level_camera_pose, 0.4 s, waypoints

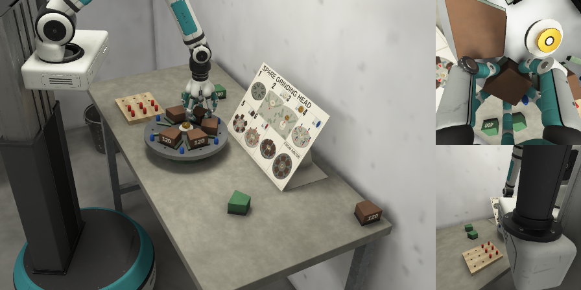R -48 971 1557, 0 100 0, -62 -1 78, 59, tips 0 -36 145, 37 -12 146, 21 30 146, -25 30 147, -38 -9 146. Base. Camera 1082, 1 58 81, 100 -2 0
R488743639500600500438499578059t500500500i500500500m500500500r500500500l500500500 B500500500

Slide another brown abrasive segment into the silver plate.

R488737639500600500438500578074t500490501i510496500m507508500r496508500l491494500
